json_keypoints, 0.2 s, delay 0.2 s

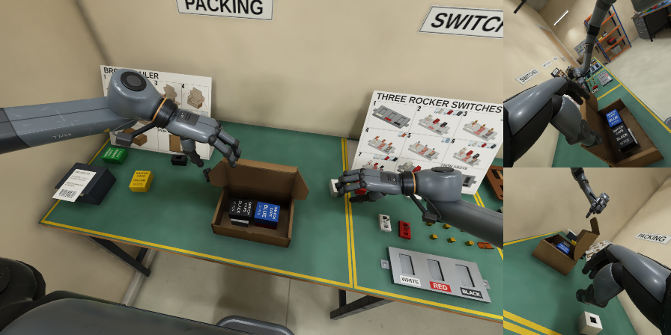R 520 -203 930, 5 50 -86, 7 86 51, 33, tips 17 22 124, 26 71 124, 6 71 125, -15 72 121. L 451 156 1096, -2 -30 -95, -3 95 -30, 72, tips 17 -2 124, 28 -91 125, 6 -91 125, -13 -40 67. Base. Head 10 52. Camera 124 13 1513, 61 11 -79, 17 -98 0
{"right": {"points": [514.0, -263.3, 1033.5, 518.1, -225.3, 916.7, 521.8, -180.2, 943.3], "thumb": [17.0, 22.2, 123.5], "index": [25.7, 71.0, 124.4], "middle": [5.6, 71.4, 124.6], "ring": [-14.8, 71.7, 121.3]}, "left": {"points": [452.8, 192.3, 1210.1, 449.3, 200.1, 1081.8, 452.2, 112.1, 1109.6], "thumb": [16.5, -2.2, 123.6], "index": [27.6, -90.8, 124.6], "middle": [5.6, -91.2, 124.7], "ring": [-13.1, -39.9, 67.1]}, "base": [0.0, 0.0, 0.000], "head": [0.175, 0.907]}

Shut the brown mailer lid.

{"right": {"points": [514.3, -263.7, 1033.2, 518.3, -225.7, 916.5, 522.1, -180.5, 943.2], "thumb": [16.3, 22.4, 123.1], "index": [25.4, 71.7, 125.1], "middle": [5.6, 70.9, 124.9], "ring": [-15.1, 71.7, 121.3]}, "left": {"points": [506.3, 132.2, 1234.4, 507.9, 178.5, 1114.6, 507.9, 86.5, 1114.3], "thumb": [16.6, -2.3, 123.6], "index": [27.7, -90.4, 124.5], "middle": [5.6, -91.6, 124.7], "ring": [-13.1, -40.8, 67.6]}, "base": [-0.2, 0.0, 0.000]}
